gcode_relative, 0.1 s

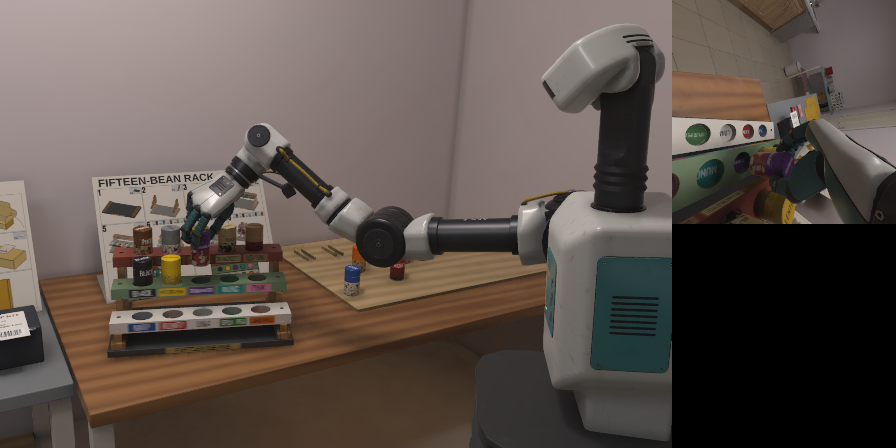R 731 -283 206, 44 -17 -88, 36 93 0, 32, tips 16 22 124, 24 69 126, 6 69 125, -10 43 56, -22 42 51. Base. Camera 240 888 612, 17 -94 -28, -98 -19 4

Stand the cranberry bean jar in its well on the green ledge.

G91 G1 X0.1 Y0.1 Z-8.0 A0.0 B0.0 C0.0 S17.2
